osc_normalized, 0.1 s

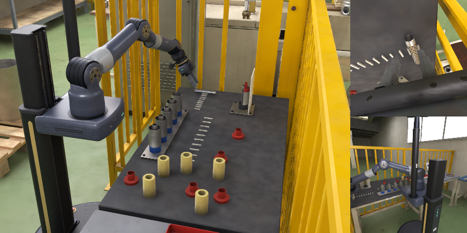R 382 618 59, 54 -1 -84, 2 100 0, 36. Base. Camera 813 -1412 908, -23 86 -45, 97 26 0

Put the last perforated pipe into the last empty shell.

[-0.001, 0.017, -0.004, -0.001, -0.013, 0.004, 0.34, 0.000, 0.000, 0.000]
